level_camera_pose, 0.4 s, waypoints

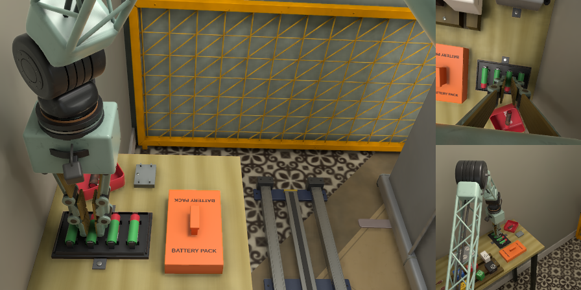R -179 671 505, 0 100 0, -100 0 -4, 15. Camera 711, 4 68 73, 100 -6 0
R455668376500600500400500496015

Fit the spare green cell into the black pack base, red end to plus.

R455667376500600500400500497025
